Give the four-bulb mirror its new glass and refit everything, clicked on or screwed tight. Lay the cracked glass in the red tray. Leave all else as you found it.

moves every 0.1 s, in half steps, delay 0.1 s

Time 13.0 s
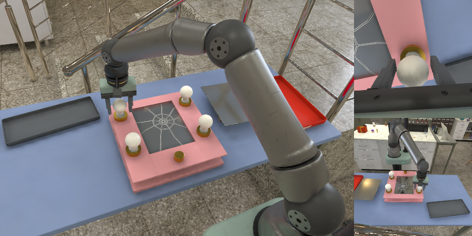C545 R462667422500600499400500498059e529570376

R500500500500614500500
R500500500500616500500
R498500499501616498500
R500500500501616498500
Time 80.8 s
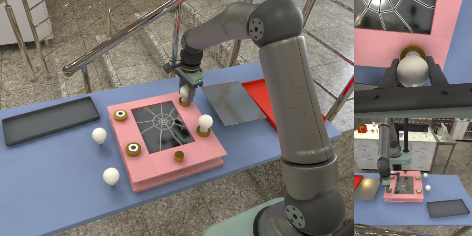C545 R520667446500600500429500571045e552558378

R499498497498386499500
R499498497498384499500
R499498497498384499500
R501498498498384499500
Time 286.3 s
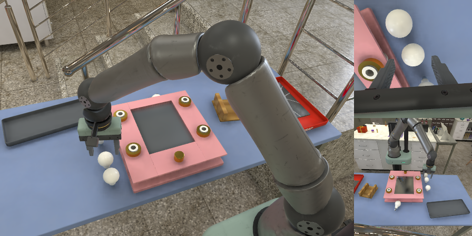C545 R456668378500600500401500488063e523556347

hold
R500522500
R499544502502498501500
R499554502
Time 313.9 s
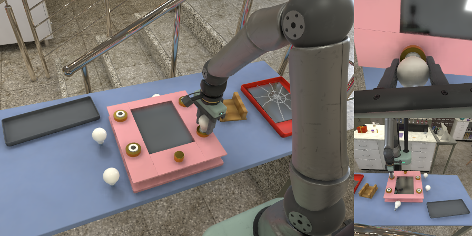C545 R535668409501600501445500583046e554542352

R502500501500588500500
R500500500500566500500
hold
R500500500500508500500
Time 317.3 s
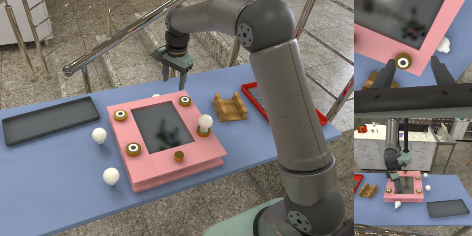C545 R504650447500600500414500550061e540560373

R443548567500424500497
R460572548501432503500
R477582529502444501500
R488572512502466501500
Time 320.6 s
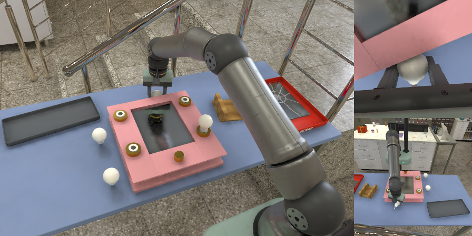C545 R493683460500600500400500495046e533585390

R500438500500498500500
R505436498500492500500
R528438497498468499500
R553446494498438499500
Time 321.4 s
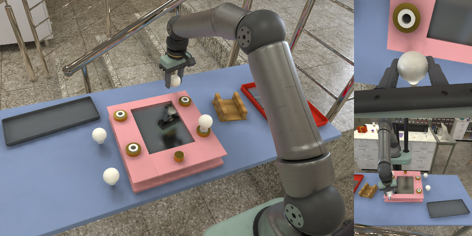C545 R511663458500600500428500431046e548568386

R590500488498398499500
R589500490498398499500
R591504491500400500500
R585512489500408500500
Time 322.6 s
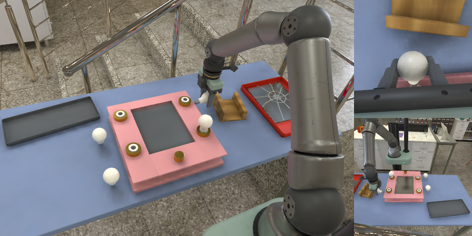C545 R542680454500600499538499407046e574566391

hold
hold
R482496492
R469494487
R475496492
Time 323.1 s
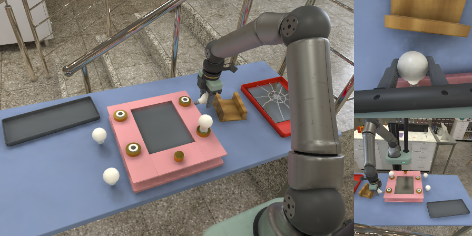C545 R540680454500600499538499407046e573566391

hold
R500500500
hold
R500500500502500501496
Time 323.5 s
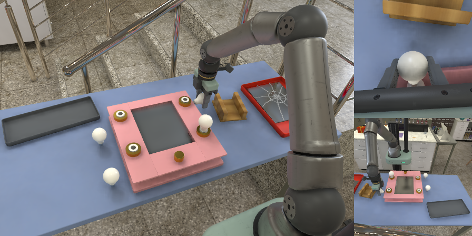C545 R537679453500600499538499407046e571565390

R500496500502500501509
R500494500
hold
hold
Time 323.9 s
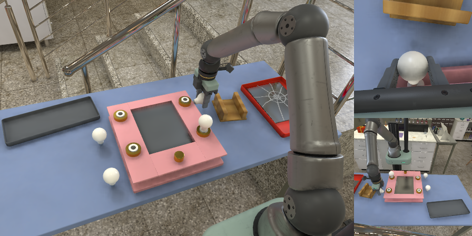C545 R537679453500600500538500407046e572565390

hold
R500498500
R498492499
R496484498
R493478497
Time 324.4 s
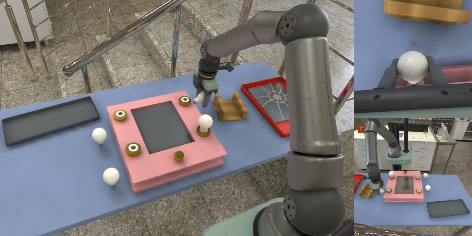C545 R537677453500600500538500407046e572564389

R493478497
R491478496
R489478495
R485480494
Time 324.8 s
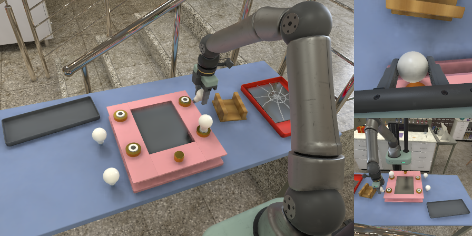C545 R535673452500600500538500407046e571562387

R485484494
R485486494
R484488496
R483490495
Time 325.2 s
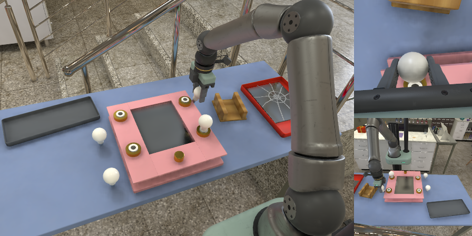C545 R532669451500600500538500407046e570560386

R485494494
R491496496
hold
hold
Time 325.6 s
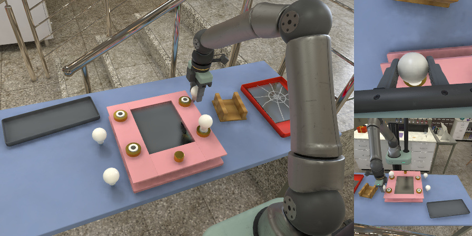C545 R530668450500600500538500407046e569560385

hold
R494500498
R489498495
R491498496
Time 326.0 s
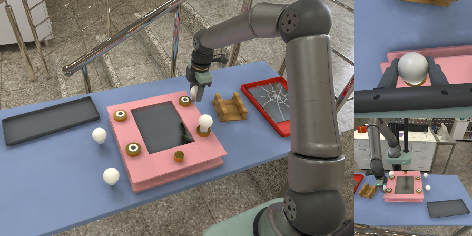C545 R529668449500600500538500407046e569560385

R496500498
hold
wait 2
R502500501500500500507
R504500502
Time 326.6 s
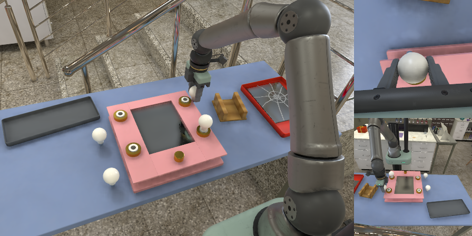C545 R528668449500600500538500407046e568560385

R504500502
hold
hold
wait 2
R502484501
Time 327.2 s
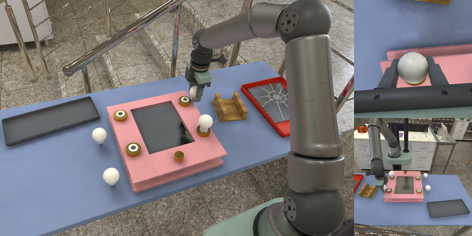C545 R529668449500600500538500407046e568560385

R500468500
R500462500
R500466500498496499500
R495468496498482499500
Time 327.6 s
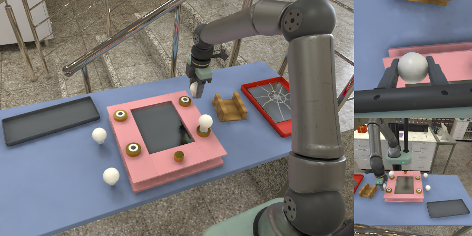C545 R529663449500600500538500407046e569558383

R488472493500462500500
R479482489500432500500
R471490486500408500500
R468496484500398500500
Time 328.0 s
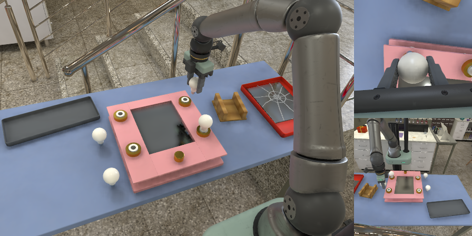C545 R525657447500600500571500429046e571557382

R468500482499396502500
R470502483499394502500
R470502483500396500500
R470504483500412500500
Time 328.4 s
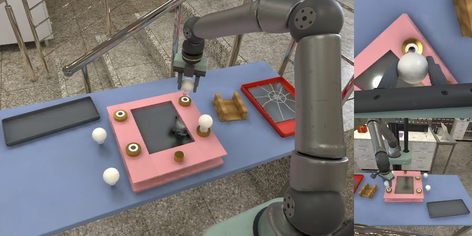C545 R519657444500600500600500501046e574559384

R474506485500430500500
R484502491500460500500
R494500498
R500500500499498502500
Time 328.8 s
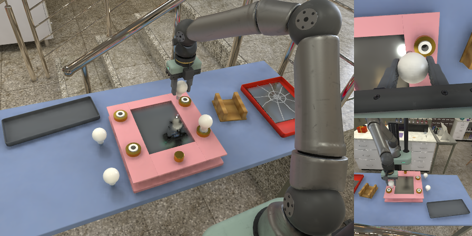C545 R514657441500600500591500542046e574560386

hold
R500500500
R501500503501498498500
R521500513503486488500
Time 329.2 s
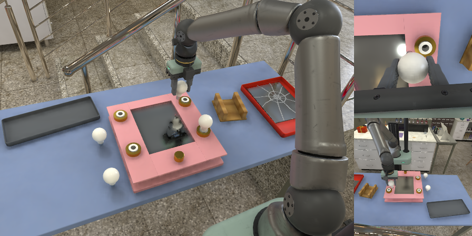C545 R514657441499600500590501543046e575560386

R537502525506472481500
R533512520505472483500
R517524512504478486500
R507528505503488493500
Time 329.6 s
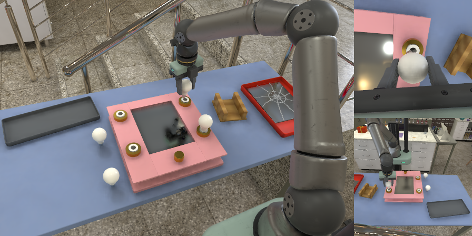C545 R520659445510599503582490556046e574561387

R502524501e502512512
R503514499
R500506500
hold
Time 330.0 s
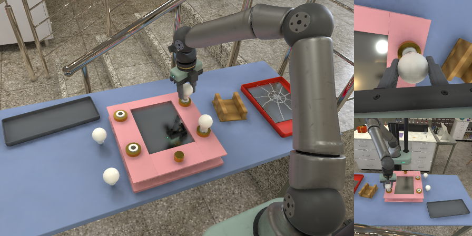C545 R521663445513599505578487561046e573564389

hold
R498502499500500500514
hold
hold
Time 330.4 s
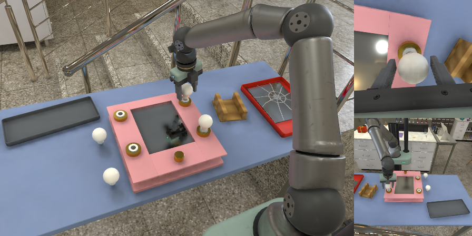C545 R521664445513599505578487561060e573564389

R500500500
R500502500498500504500
R497506501495500511500
R497508501494500515500
R497508501493500517500
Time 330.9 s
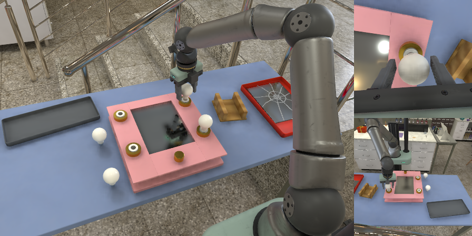C545 R520664446508600503579492561060e576565390

R496506500494500515500
hold
R499500502499500502484
hold
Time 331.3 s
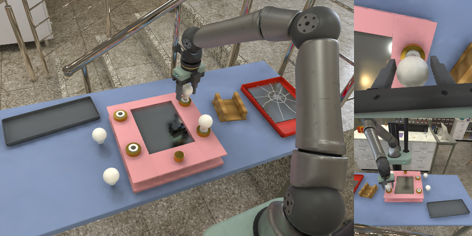C545 R520665446500600500579500561060e579566391

hold
hold
R500500500501526498500
R500500500500572500496
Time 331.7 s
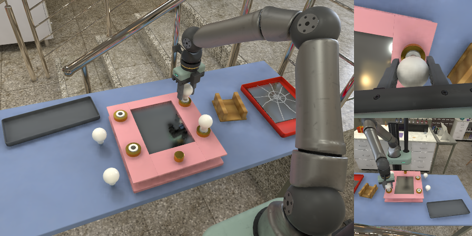C545 R520665446500600500581500559046e579565391

R500500500500604500500
R500500500501614498500
R500500500500616500500
R500500500500616500500
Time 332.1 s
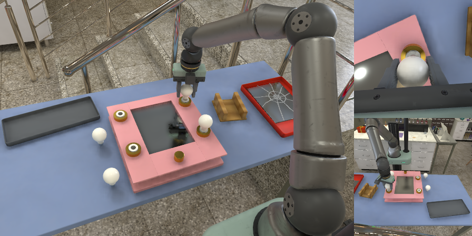C545 R520665446500600500600500497045e574563388

R498500499500616500500
R498500499500616500500
R498500499498614499500
R498500499498614499500
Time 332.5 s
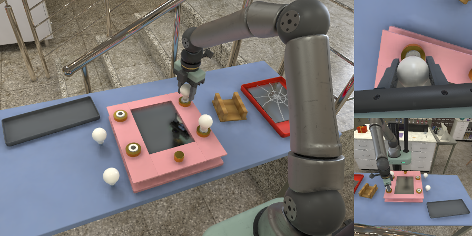C545 R520666446500600500552500415045e565559383

R498500499498616499500
R498500499498616499500
R498500499498616499500
R498500499498614499500
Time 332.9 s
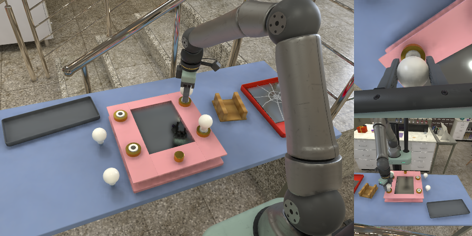C545 R520666446500600500478500402045e560558381

R498500499500614500500
R497500501500616500500
R497500501499616502500
R499500502499616502500
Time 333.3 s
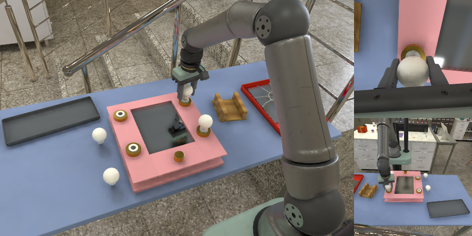C545 R520666446500600500407500465045e551557377

R499500502500616500500
R499500502500616500500
R499500502499614502500
R499500502500614500500
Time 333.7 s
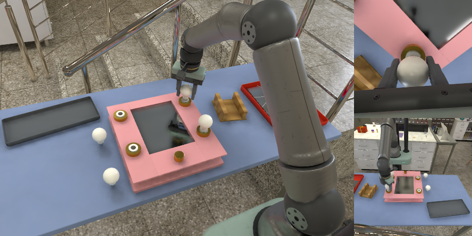C545 R520666446500600500408500540045e546558374

R499500502500616500500
R500500500500616500500
R500500500500616500500
R500500500500616500500
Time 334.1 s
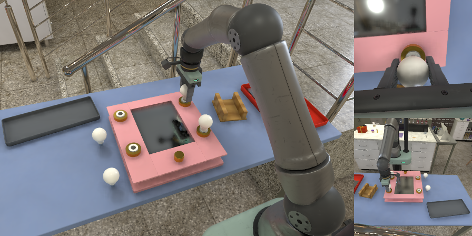C545 R520666446500600499472500596045e539559371

R500500500500598500500
R500500500501568498500
R500500500501538498514
R500500500500516500500
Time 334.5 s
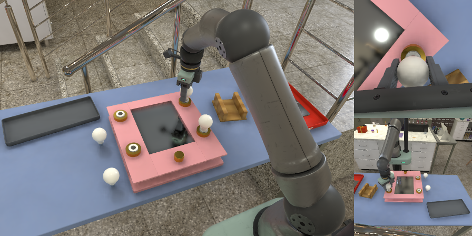C545 R520666446500600500545500590047e532562369

hold
hold
R502500501500472500500
R500500500500426500500
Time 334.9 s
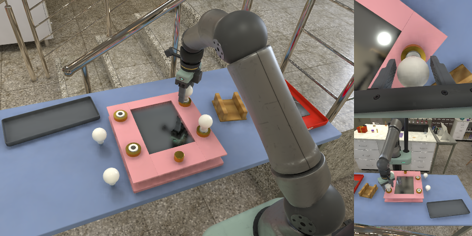C545 R520666446500600500546500589059e533561369

R500500500500396500500
R501500498500386500500
R500500500500384500500
R500500500500384500500
